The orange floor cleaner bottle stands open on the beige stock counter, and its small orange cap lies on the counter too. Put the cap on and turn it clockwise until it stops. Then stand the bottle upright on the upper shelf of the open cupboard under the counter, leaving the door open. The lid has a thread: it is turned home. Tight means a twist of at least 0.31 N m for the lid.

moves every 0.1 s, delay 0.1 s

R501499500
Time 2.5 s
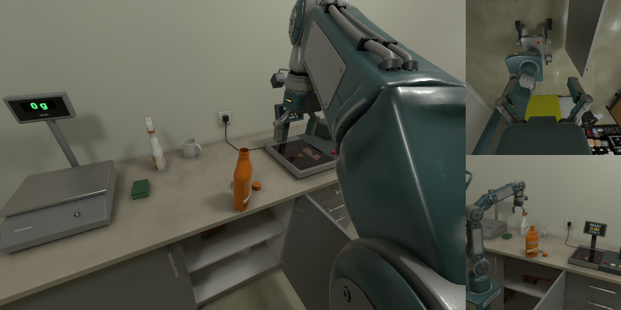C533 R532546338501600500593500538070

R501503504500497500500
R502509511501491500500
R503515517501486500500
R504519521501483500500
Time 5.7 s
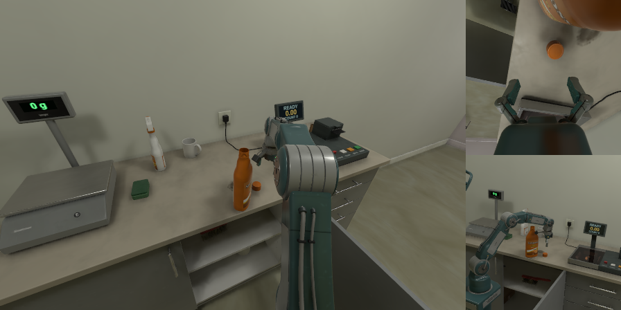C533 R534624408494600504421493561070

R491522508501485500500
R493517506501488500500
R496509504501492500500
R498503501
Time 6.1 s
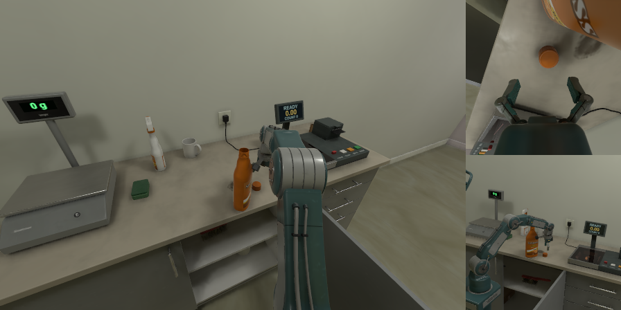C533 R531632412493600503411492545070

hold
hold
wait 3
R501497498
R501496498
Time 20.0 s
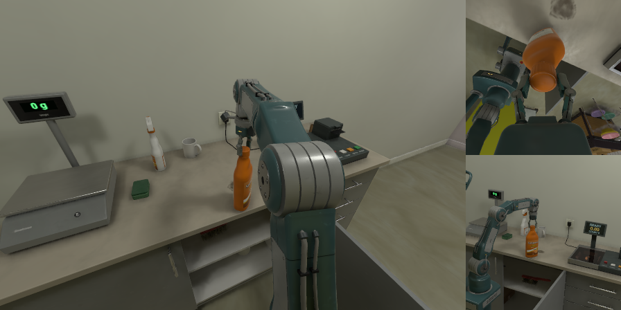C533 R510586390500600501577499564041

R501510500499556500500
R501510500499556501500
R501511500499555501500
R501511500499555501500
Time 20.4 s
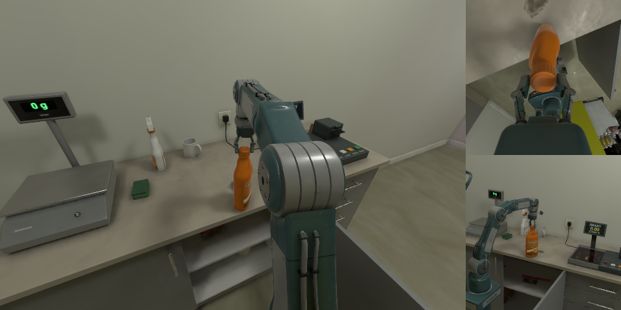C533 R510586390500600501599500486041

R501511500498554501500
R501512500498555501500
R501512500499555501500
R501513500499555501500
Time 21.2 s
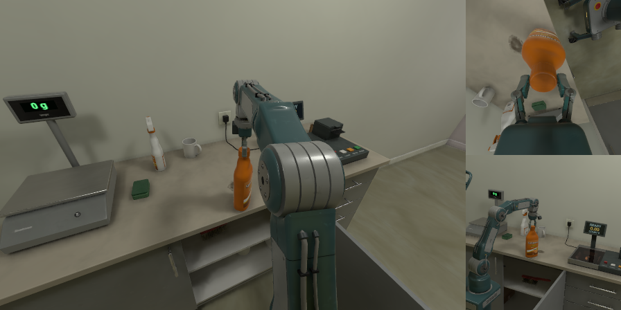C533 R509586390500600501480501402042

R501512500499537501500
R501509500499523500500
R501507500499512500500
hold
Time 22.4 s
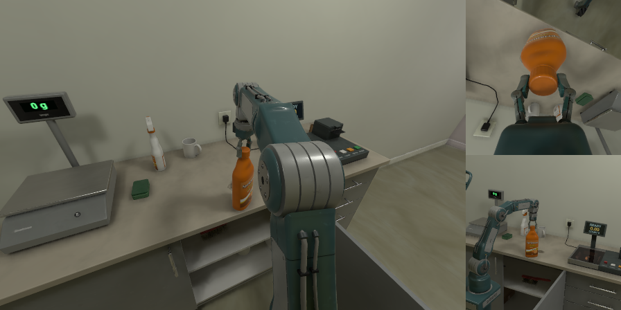C533 R509588390500600501434501425041

hold
R501504499
R501500499499502500530
hold
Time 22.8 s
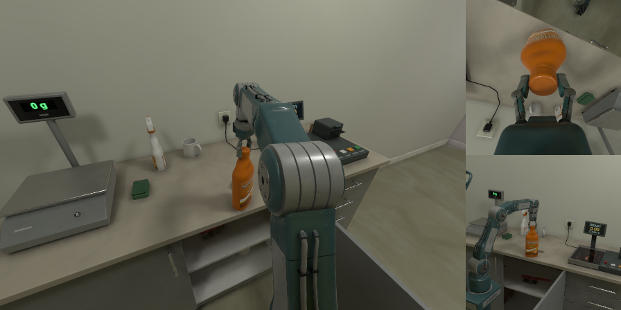C533 R510588390500600500433500426043

hold
R501498499
hold
hold
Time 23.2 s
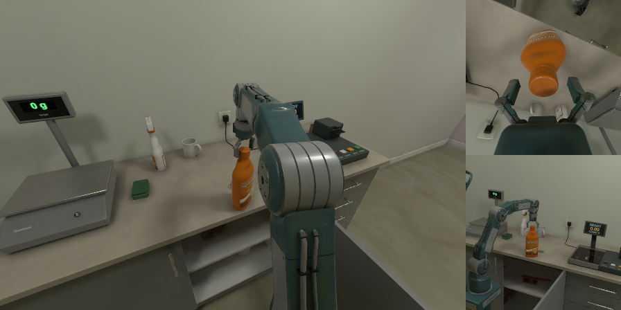C533 R510588390500600500432500427070

R501498499500497500500
R501498499500484500500
R500498499501470500500
R500499499501459500500
R501499499500452500500
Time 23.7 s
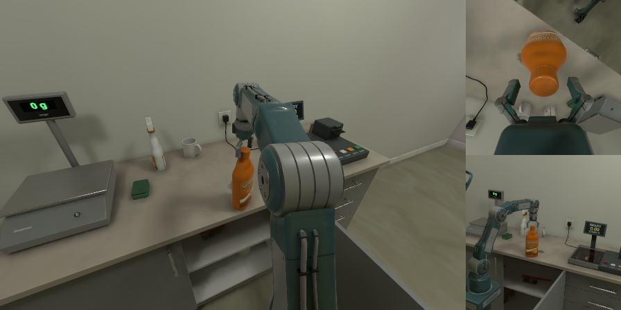C533 R509588390500600500459500409070

R501499499500450500500
R501498499500449500500
R500498499500449500500
R500499500500449500500
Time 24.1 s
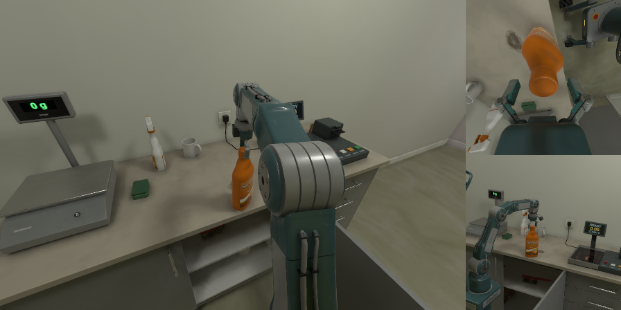C533 R510588390500600500534500406070

R501499499500449500500
R501498499500449500500
R501498499500453500500
R500499499501459500500
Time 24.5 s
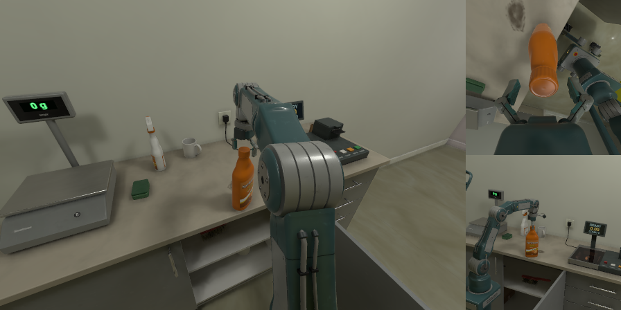C533 R510588390500600500590500456070

R500498499507472500500
R501497500513485500500
R501497500516491499500
R501498500516492499500
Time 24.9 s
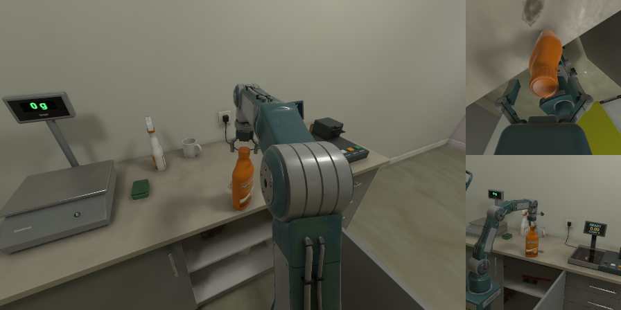C533 R510588390499599513600502492070

R501498500516492500500
R501498500516492500500
R501497500516492500500
R500497500516492500500
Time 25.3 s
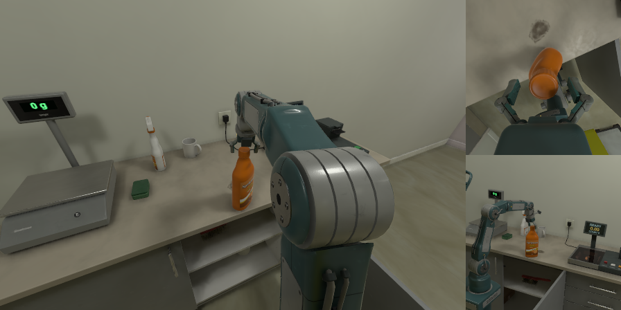C533 R509588391497593536600501505070

R501497499517493501500
R501497499517495501500
R501498499518498502500
R500499500518499502500
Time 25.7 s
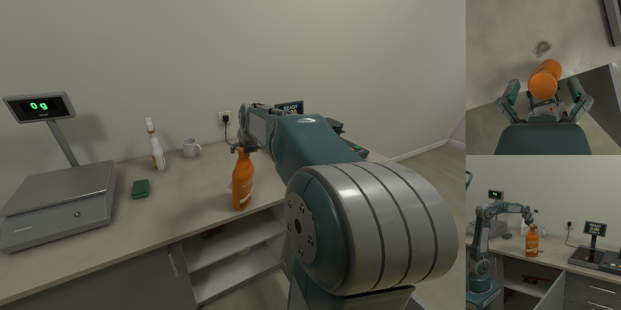C533 R509587391492581558599500515070

R501499499518500502500
R501499499518500503500
R501498499518500503500
R502499499518501503500
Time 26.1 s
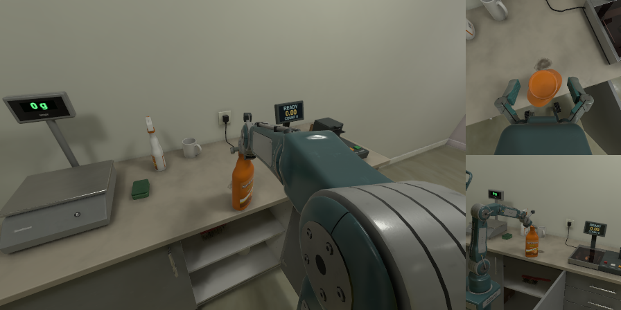C533 R509588391488562578599500515070

R501499499518501503500
R500499499518500502500
R500498499518499502500
R501498499518500503500
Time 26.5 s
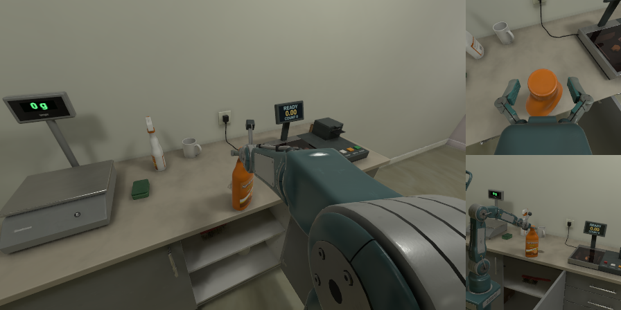C533 R509588391487538592599499515070

R501498499518500503500
R501498499518500502500
R502498499515500502500
R501499499512500502500
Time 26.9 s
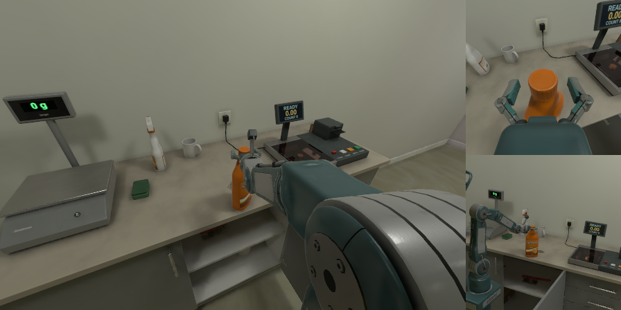C533 R509588391485512598599500515070

R501498499507500501500
hold
hold
hold
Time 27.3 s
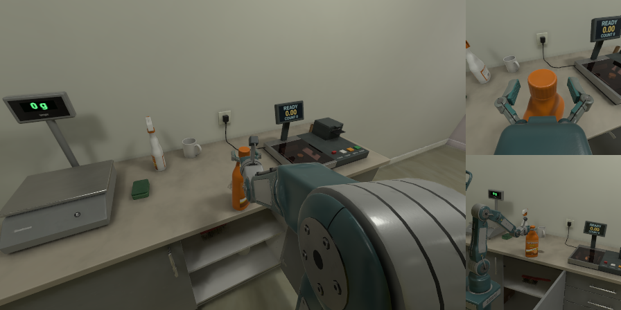C533 R509587391485504599599500515070

hold
hold
R501499500
R501499501
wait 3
R500499499500500500486
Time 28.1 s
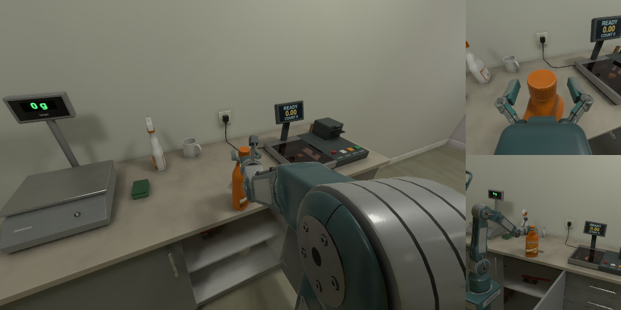C533 R510588391485504599599500515070

R499498499500500500460
R499498499500500500460
R501498499500500500460
R501499499500500500460
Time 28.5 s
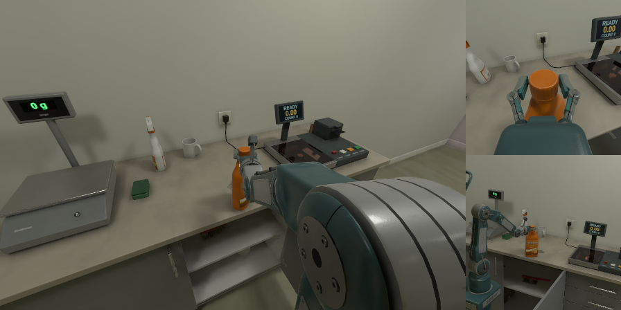C533 R509587391485504599599500515041

R501499499501500501490
R501499500500500500490
R501497500500500500490
R501490500
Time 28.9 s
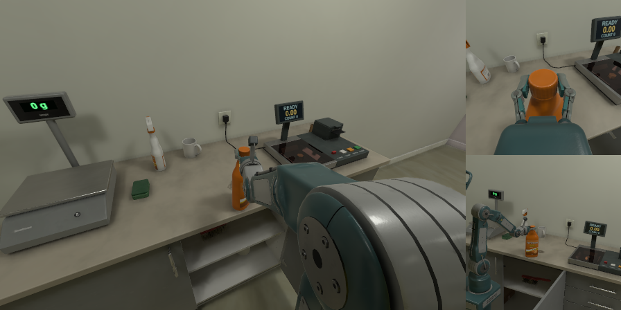C533 R509587391485504599599500515040

R501482500
R501477499
R500479499
R500485499
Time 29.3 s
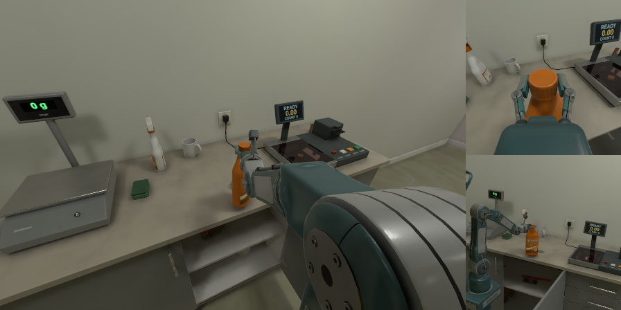C533 R509581391485504599599500515040

hold
hold
hold
hold
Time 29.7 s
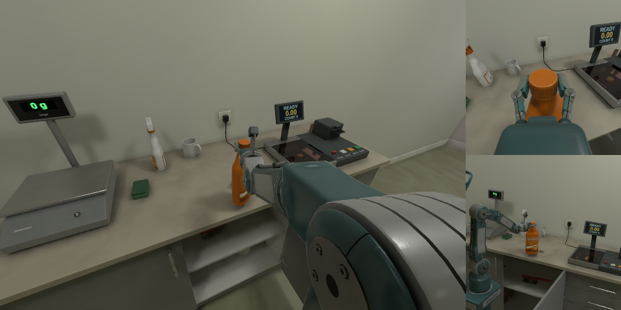C533 R509580391485504599599500515040

hold
R502495498
hold
hold
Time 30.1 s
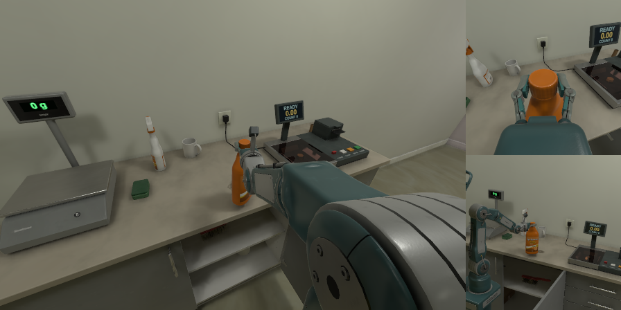C533 R509580391485504599599500515040

hold
R511496493501498500500
R524495488501496500500
R537495483500494500500
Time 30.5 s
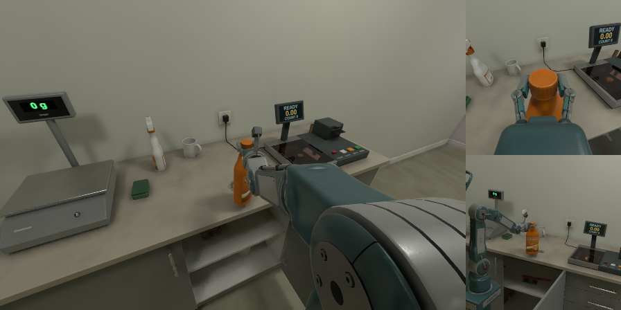C533 R514580388482503598598500518040

R543494480500493500500
R546495478500492499500
R547495478501492500500
R546500478501492500500
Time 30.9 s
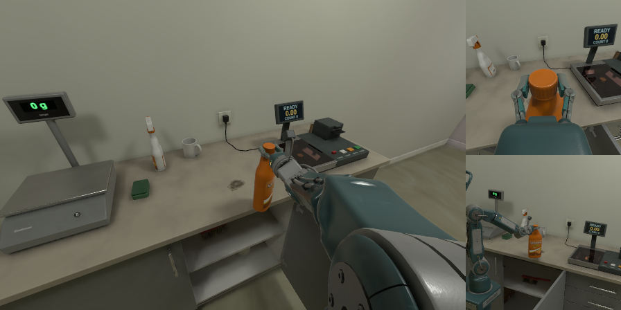C533 R534579379470504595596500530040

R543505479500492500500
R537516483500495500500
R529526487501497500500
R517537493
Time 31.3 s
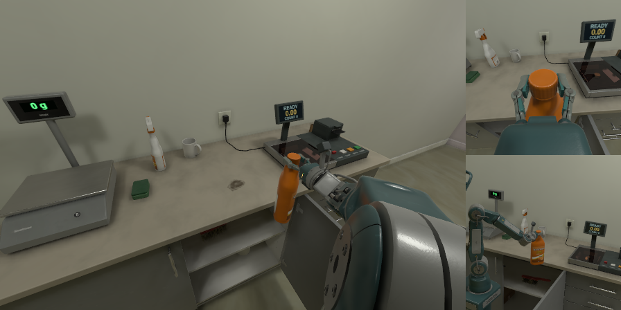C533 R550587371462504592592500538040

R509546496
R503550498
R501550499
R499550500
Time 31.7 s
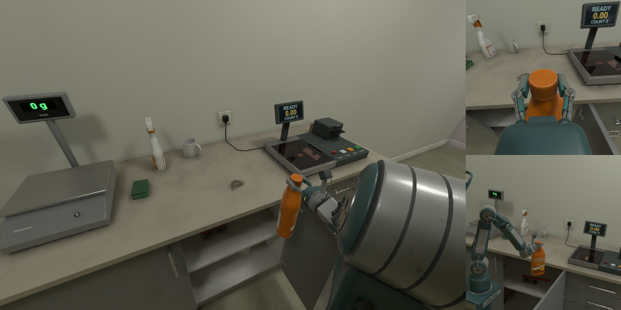C533 R552609370462503592592500538040

R499549500
R499549499
R500549499
R500548499
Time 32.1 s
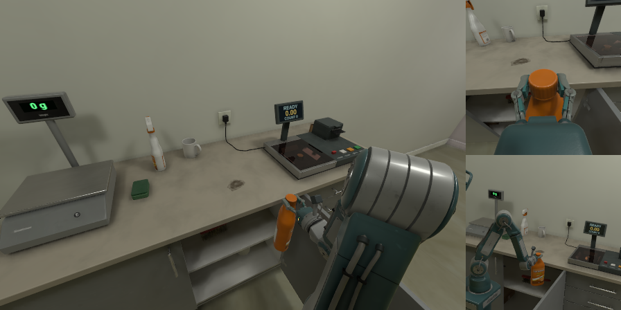C533 R552632370462503592592500538040

R499549499
R498548500
R498548502
R495547507
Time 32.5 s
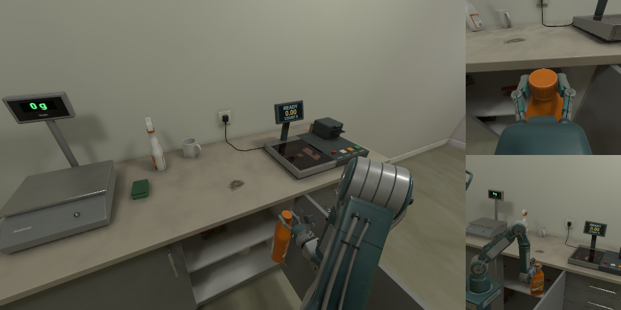C533 R548656376463503593593500537040

R492543514
R487536525
R482528533500499500500
R479517539
